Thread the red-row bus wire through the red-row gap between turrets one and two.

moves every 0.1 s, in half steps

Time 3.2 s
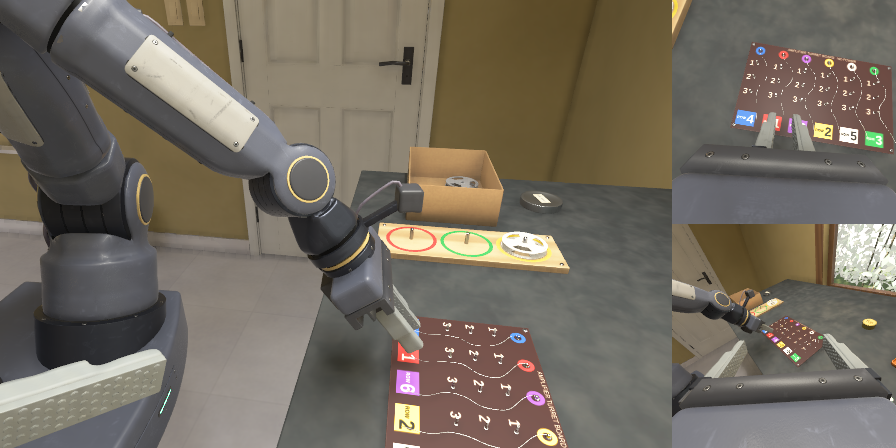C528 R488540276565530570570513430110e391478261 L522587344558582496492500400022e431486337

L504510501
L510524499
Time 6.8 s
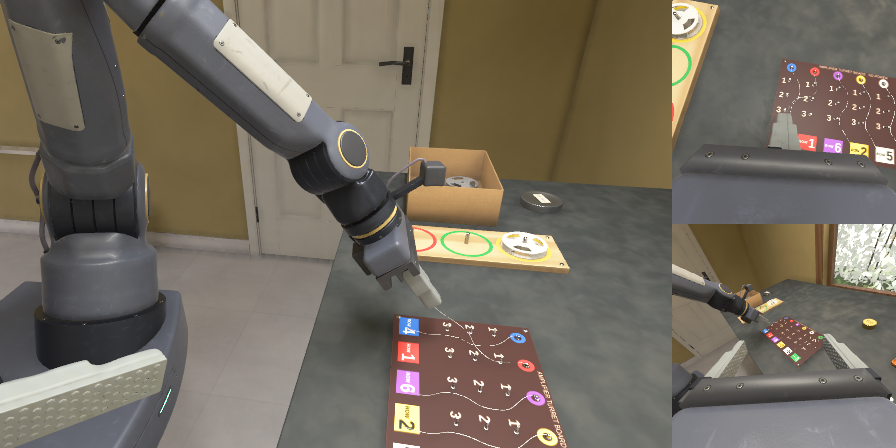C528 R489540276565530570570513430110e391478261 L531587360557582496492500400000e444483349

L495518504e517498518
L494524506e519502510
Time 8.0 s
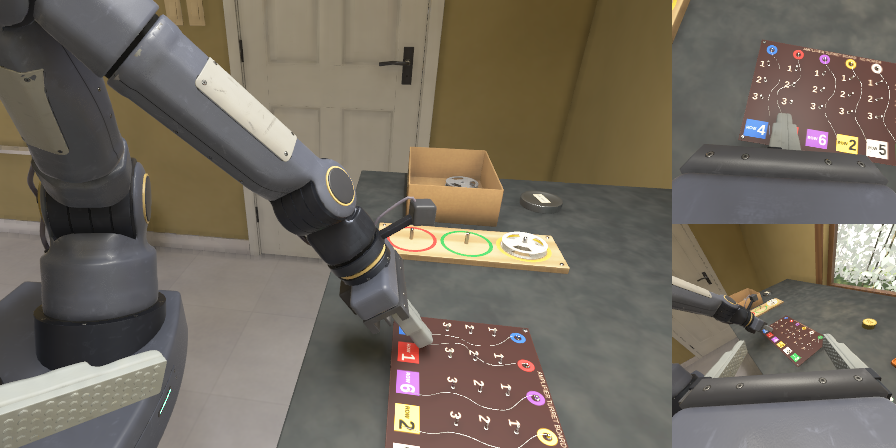C528 R489540276565530570570513430110e391478261 L527594350558582496492500400000e442490336

L475506502
L481502504
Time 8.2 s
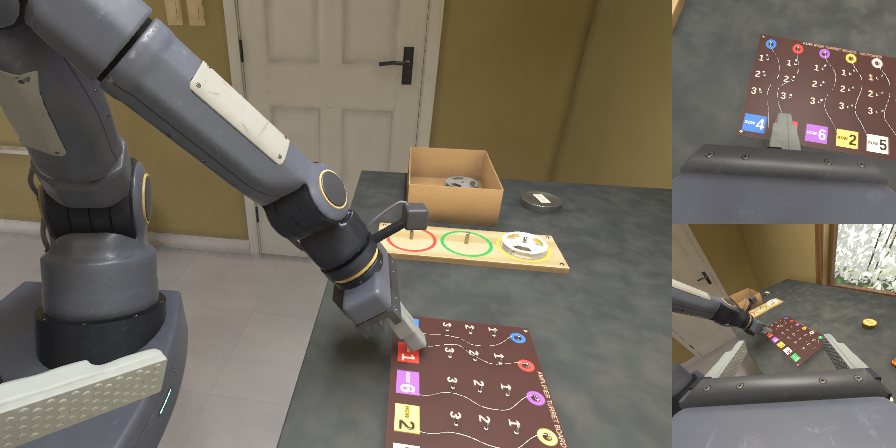C528 R489540276565530570570513430110e391478261 L525595350558582496492500400000e441490335

L491500503
hold
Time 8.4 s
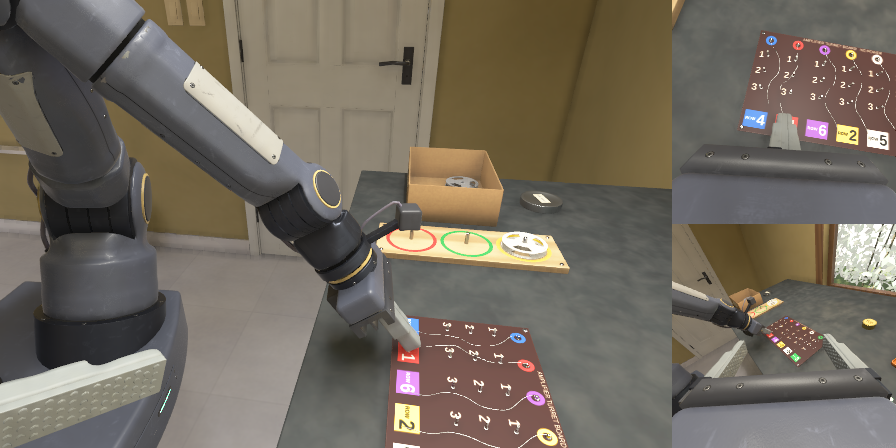C528 R488540276565530570570513430110e391478261 L524595350558582496492500400000e440490334

hold
L497498501498500499514
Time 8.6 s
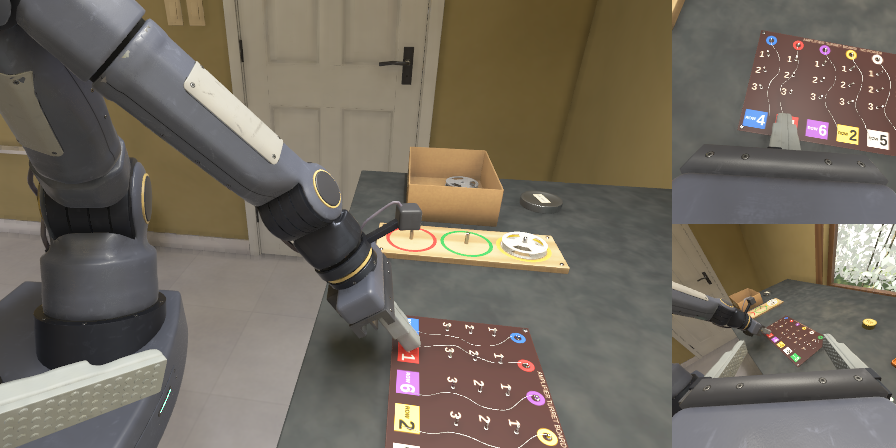C528 R489540276565530570570513430110e391478261 L524595350558582496492500400000e440490334

hold
L486498503
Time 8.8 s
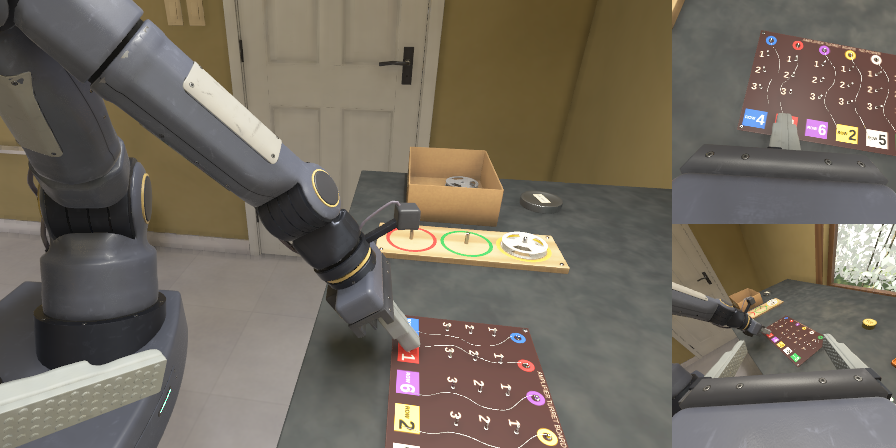C528 R489540276565530570570513430110e391478261 L523595350558581495492500400000e440490334

L476496504
L469488504
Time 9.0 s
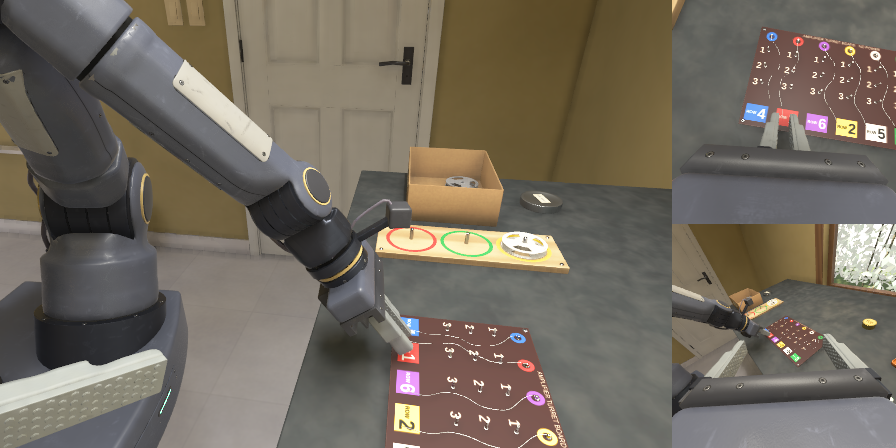C528 R489540276565530570570513430110e391478261 L520595351558581495492500400014e438490334

L469476504
L471454507e449466541
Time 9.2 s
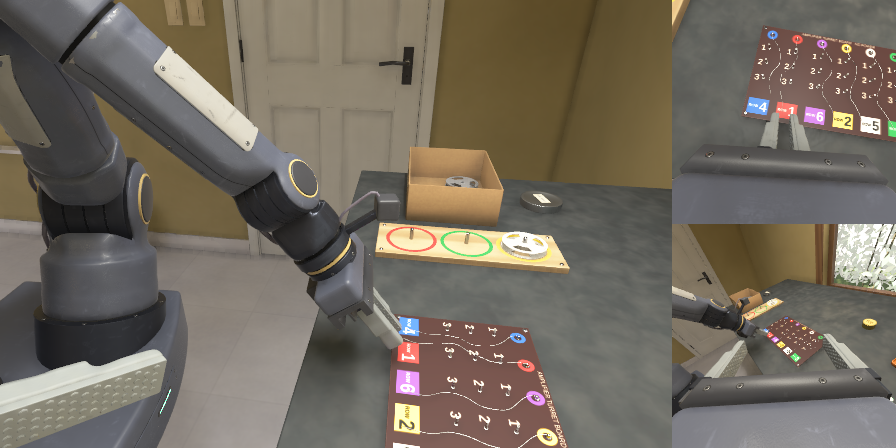C528 R489540276565530570570513430110e391478261 L517591351558581495492500400014e434487337

L475434512e427480519
L479426522e421498493
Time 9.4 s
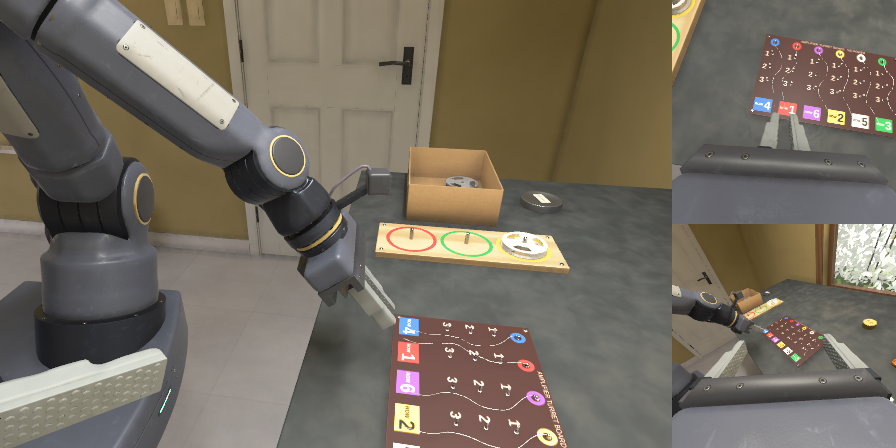C528 R489540276565530570570513430110e391478261 L515584352558581495492499400014e427484340

L480422530
L490438529
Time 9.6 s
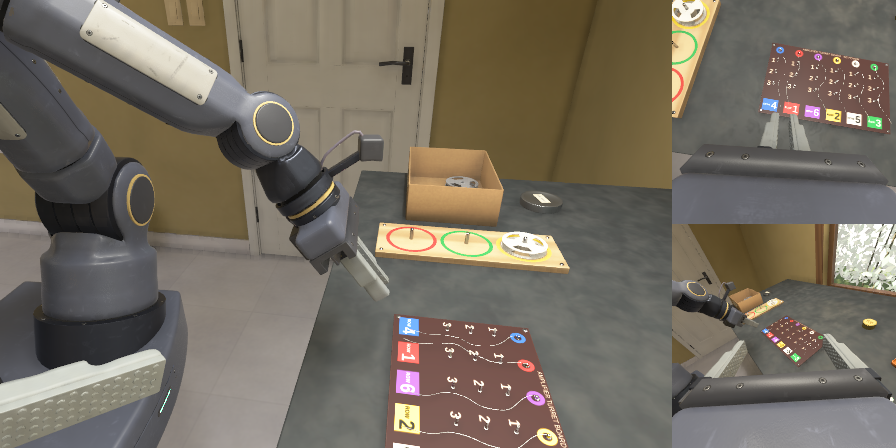C528 R488540276565530570570513430110e391478261 L513576356558581495492499400014e419485339

L500460526
L503482517
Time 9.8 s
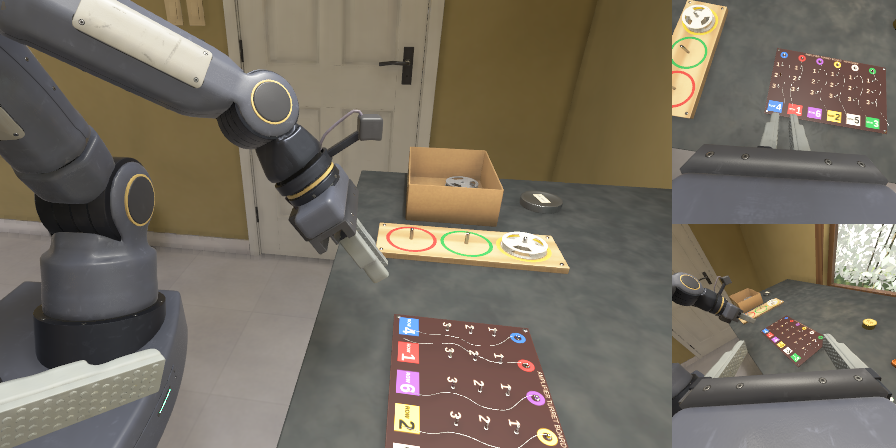C528 R488540276565530570570513430110e391478261 L513573358558581495492499400014e416485338

hold
L499498502500500500500
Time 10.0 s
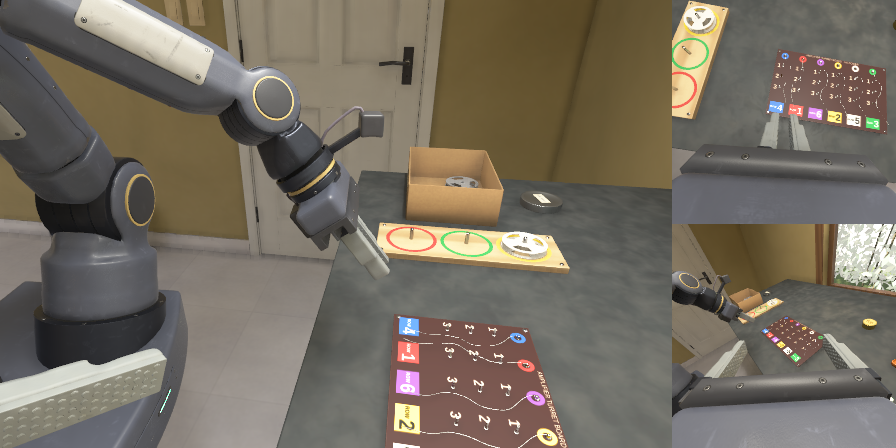C528 R488540276565530570570513430110e391478261 L513572358558581495492500400014e416485339

hold
hold
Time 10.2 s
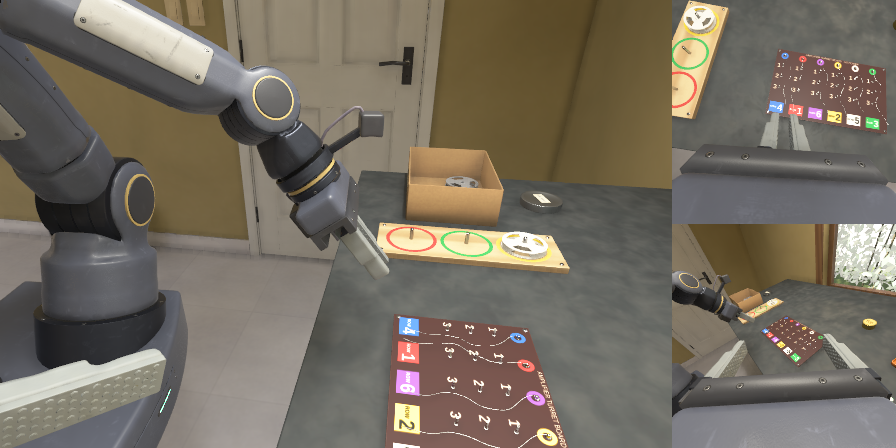C528 R488540276565530570570513430110e391478261 L513572358558582495492500400014e416485338

hold
hold
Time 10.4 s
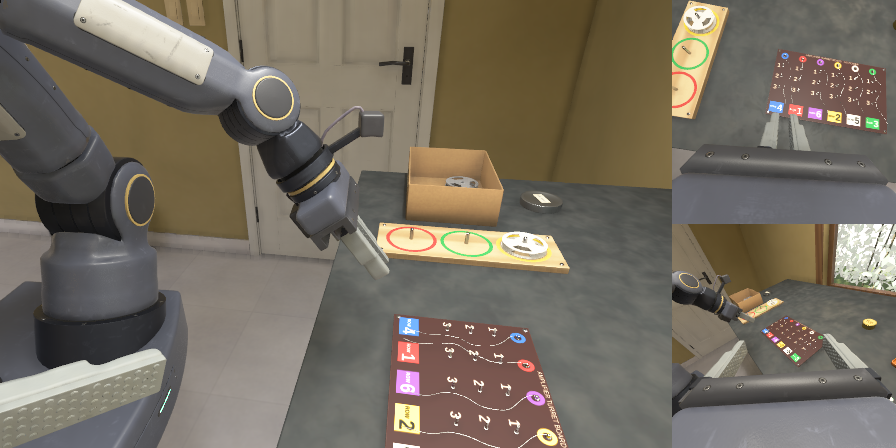C528 R488540276565530570570513430110e391478261 L513572358558582495492500400014e416485338

hold
hold
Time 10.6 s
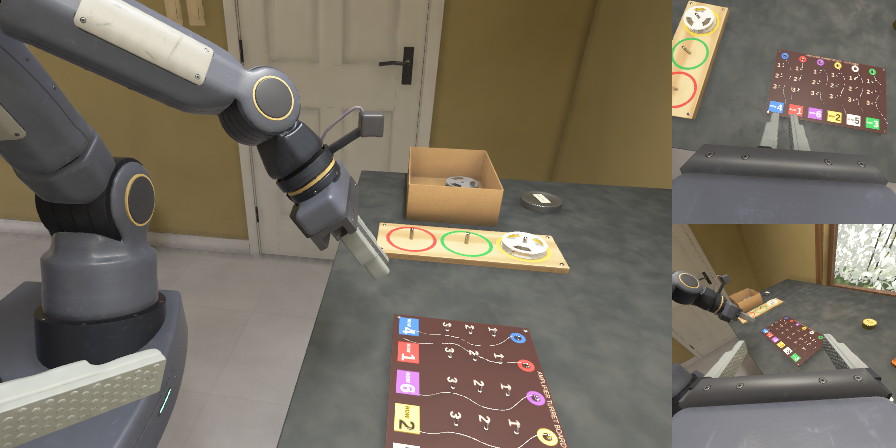C528 R488540276565530570570513430110e391478261 L513572358558582495492500400014e416485338

done
